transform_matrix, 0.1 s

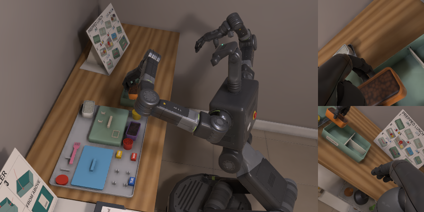R 311 -275 282, 0 -1 -100, 94 34 0, 96, tips 15 -12 123, 21 106 124, 4 106 125, -13 107 122, -28 104 102. L 569 55 123, -16 -5 -99, -93 -33 17, 51, tips 15 -14 124, 24 -80 126, 7 -80 125, -10 -43 56, -22 -42 51. Base. Camera -129 1528 1321, 27 -73 -62, -89 -44 12
right matrix: -0.338 0.941 0.000 0.311 0.941 0.338 -0.005 -0.275 -0.005 -0.002 -1.000 0.282; gripper: 0.096; thumb: 0.015 -0.012 0.123; index: 0.021 0.106 0.124; middle: 0.004 0.106 0.125; ring: -0.013 0.107 0.122; little: -0.028 0.104 0.102
left matrix: 0.330 -0.931 -0.158 0.569 -0.944 -0.326 -0.050 0.055 -0.005 0.166 -0.986 0.123; gripper: 0.051; thumb: 0.015 -0.014 0.124; index: 0.024 -0.080 0.126; middle: 0.007 -0.080 0.125; ring: -0.010 -0.043 0.056; little: -0.022 -0.042 0.051
base: 0.000 0.000 0.000

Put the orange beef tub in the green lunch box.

right matrix: -0.338 0.941 0.000 0.311 0.941 0.338 -0.007 -0.275 -0.007 -0.002 -1.000 0.282
left matrix: 0.329 -0.927 -0.182 0.553 -0.944 -0.323 -0.060 0.012 -0.003 0.192 -0.981 0.119; gripper: 0.036; thumb: 0.017 -0.040 0.119; index: 0.023 -0.066 0.123; middle: 0.006 -0.066 0.122; ring: -0.010 -0.042 0.056; little: -0.021 -0.041 0.052
